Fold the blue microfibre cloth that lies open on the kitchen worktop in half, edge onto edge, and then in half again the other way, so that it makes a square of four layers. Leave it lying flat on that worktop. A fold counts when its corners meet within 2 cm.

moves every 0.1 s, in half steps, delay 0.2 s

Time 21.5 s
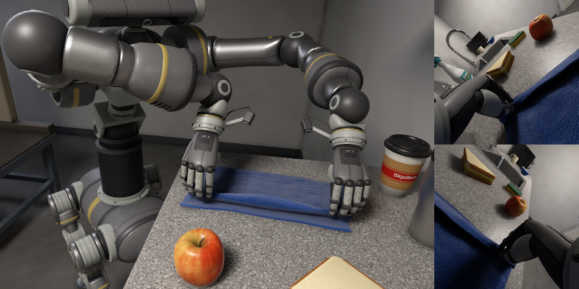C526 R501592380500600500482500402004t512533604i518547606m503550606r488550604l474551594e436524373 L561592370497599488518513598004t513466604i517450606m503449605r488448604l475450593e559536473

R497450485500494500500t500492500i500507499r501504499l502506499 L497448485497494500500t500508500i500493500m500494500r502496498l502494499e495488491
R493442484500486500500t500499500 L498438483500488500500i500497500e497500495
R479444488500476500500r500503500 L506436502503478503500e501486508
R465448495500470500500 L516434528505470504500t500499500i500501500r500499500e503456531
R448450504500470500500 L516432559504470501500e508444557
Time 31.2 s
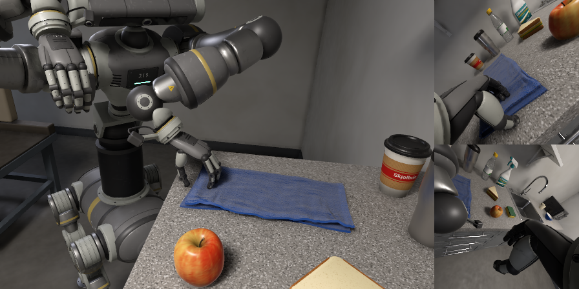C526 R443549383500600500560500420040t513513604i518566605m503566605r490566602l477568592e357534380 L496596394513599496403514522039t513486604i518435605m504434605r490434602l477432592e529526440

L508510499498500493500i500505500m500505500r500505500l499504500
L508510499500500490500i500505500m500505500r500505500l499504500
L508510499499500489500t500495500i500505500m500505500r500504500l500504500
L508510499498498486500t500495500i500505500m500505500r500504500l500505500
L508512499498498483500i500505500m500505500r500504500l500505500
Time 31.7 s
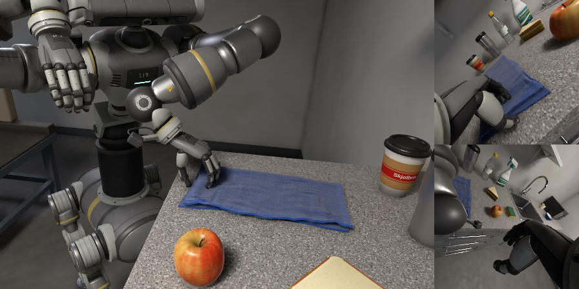C526 R442549384500600500560500420040t513513604i518566605m503566605r490566602l477568592e357534380 L497596393517598495404517522031t512485604i518442605m504441605r490441602l477438592e528526439

L510512498498500483500t500495500i500505500m500505500r500504500l500505500
L510512498497500482500i500505500m500505500r500504500l500505500e486514486
L510514500496500479500t500496501i500505500m500505500r500504500l500506500e491530485
L508514499498500478500t501497501i500506500m500505500r500504500l500506500e494536485
L508514499496500479500t500498501i500506500m500505500r500504500l500506500
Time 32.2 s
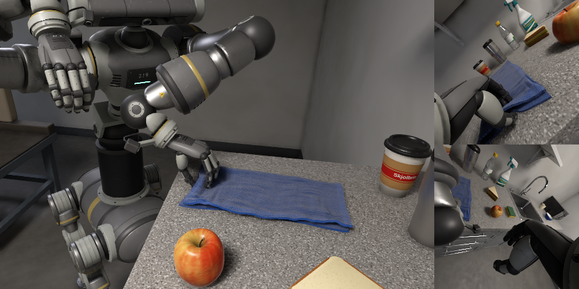C526 R442549384500600500560500420040t513513604i518566605m503566605r490566602l477568592e357534380 L498595393530595492407531521017t512479604i518449606m504449605r490447602l477446592e524526437

L508512499498500486500t500498501i500506500m500506500r500504500l500506500
L511508499t500498501i500507499m500506500r500505500l500506500
L514496498503498505500t500498501i500508498m500506499r500505500l500506500
L517482498505498517500t500502500m500507499r500505500l500505500e524476522
L518474497506500525500t500492498i499507498m500504498r500506500e529458534
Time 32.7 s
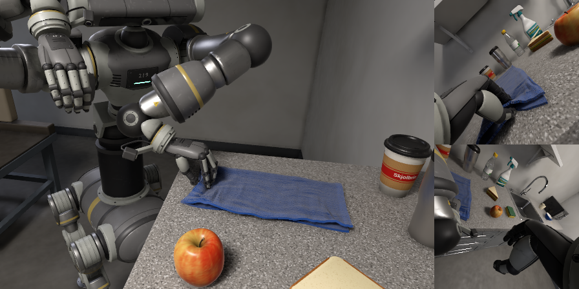C526 R442549383500600500560500420040t513513604i518566605m503566605r490566602l477568592e357534380 L500595393540591490411541520005t513473605i518456606m503455606r490454602l477456592e523530435

L517472498506500531500t502477492i498512495m500506496r500506500e534456540
L520476498508500535500t504466484i498517491m501508494e543474542
L527482496508500535500t504465482i496519490m501509495
L532484492508500535500
L532484495508500535500
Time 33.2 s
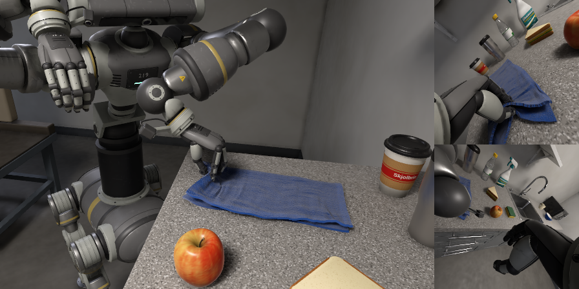C526 R442549383500600500560500420040t513513604i518566605m503566605r490566602l477568592e357534380 L504589392514599496403515522000t513471604i519460605m504460605r490462602l477460592e532522444

L535488495506500533500m499510495
L539492493508502532500
L539494493509500530500t504467482i496519489
L533494494507500526500t505467482m501510495
L521498496503500515500
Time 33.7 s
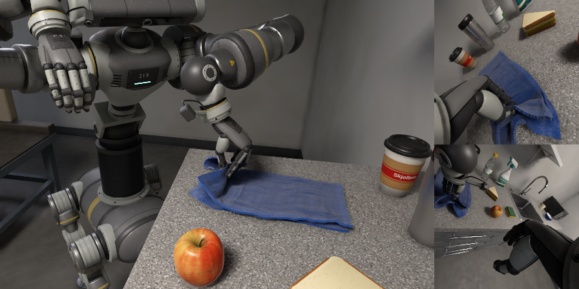C526 R443549383500600500560500420040t513513604i518566605m503566605r490566602l477568592e357534380 L513586391483598504404482522000t513470604i518460605m503461605r490462602l477460592e545525455

L508500499501500506500
hold
hold
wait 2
L497502500
hold
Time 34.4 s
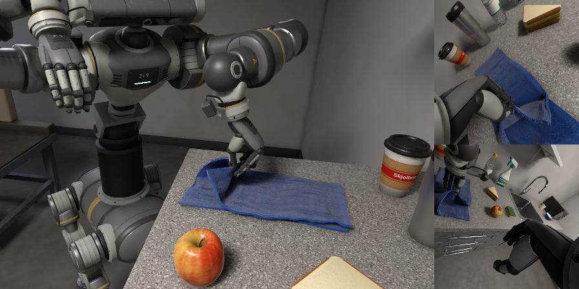C526 R443549383500600500560500420040t513513604i518566605m503566605r490566602l477568592e357534380 L516585390473596506406472521000t513469604i519459605m504461605r490462602l477460592e549528459

L498502499
hold
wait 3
L486504502499500492500
L471508505497500482500e478482480
L461510507493500474500
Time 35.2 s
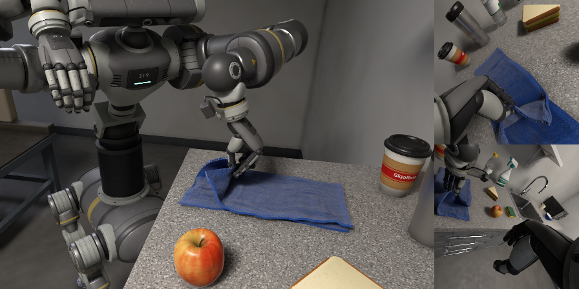C526 R443549383500600500560500420040t513513604i518566605m503566605r490566602l477568592e357534380 L516585390473596506406472521000t513469604i519459605m504461605r490462602l477460592e549528459

L457512509492500468500
L457516509494500467500
L461516507492500465500
L468518505492500465500
L473518504492500468500
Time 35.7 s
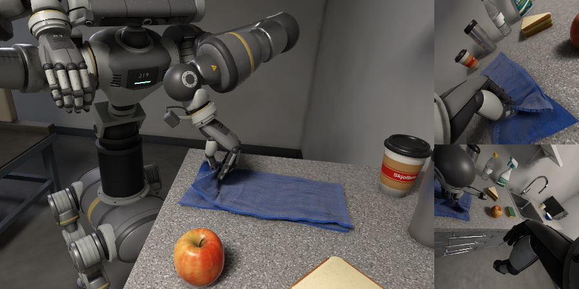C526 R443549383500600500560500420040t513513604i518566605m503566605r490566602l477568592e357534380 L506589392497600500403497522000t513469604i519459605m504461605r490462602l477460592e540524450

L481516505493500474500
L486512504495500478500
L490510502497500485500e469498481
L494508501499500489500
Li496520489
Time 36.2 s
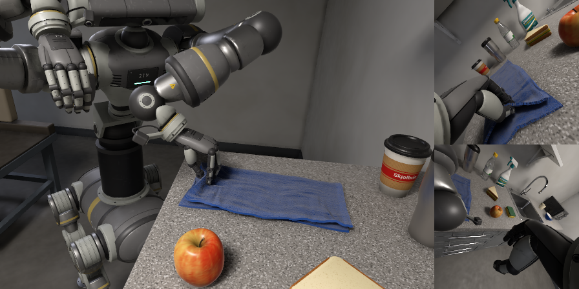C526 R443549383500600500560500420040t513513604i518566605m503566605r490566602l477568592e357534380 L501593393525597493406526522000t513469604i519459605m504461606r490462602l477460592e527523440

hold
hold
hold
hold
hold
hold
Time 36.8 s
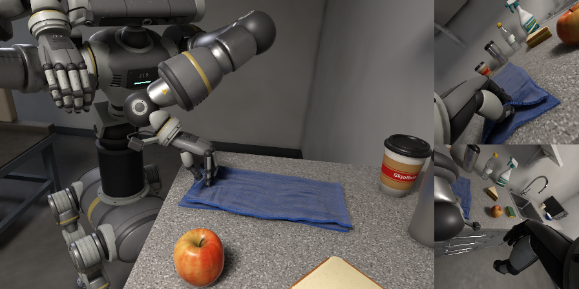C526 R443549383500600500560500420040t513513604i518566605m503566605r490566602l477568592e357534381 L500594393530595493407531521000t513469604i519459605m504461606r490462602l477460592e524523438

L500498500t504472485i497517491m500507495r499497500l499498500
L499496502t502488495i499501499m500494500r499491501l498492501
L493492502t500509500i500484501m500483501r498479501l499480501
L487490503t500517501i500480501m501481501r500481500l500479500
L486486502502500504500t501520501i499483499m501486499
L487482503502500510500t500511501i499490499m501490499r501492499l501494499
L487480503503500513500l501496499
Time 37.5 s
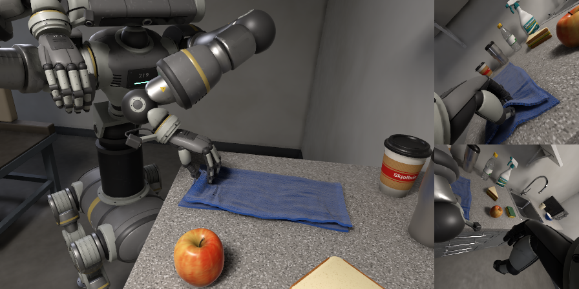C526 R443549383500600500560500420040t513513604i518566605m503566605r490566602l477568592e357534381 L499592393530595493407530521016t512475604i518446606m503446606r488444603l475442593e524522438

L487482503501500511500
L490490502t500499500
L496498502500500503500
L500500500
hold
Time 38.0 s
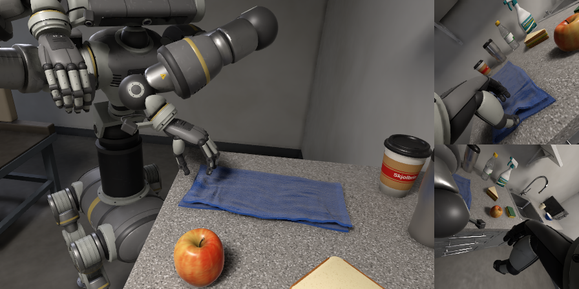C526 R443549383500600500560500420040t513513604i518566605m503566605r490566602l477568592e357534381 L495588394521598494405522522037t513486605i517436605m504436605r489436602l477434592e525521440

L500504500
L500526497501500498500
L498548496
L498544496
L500526500500498500500e493510492
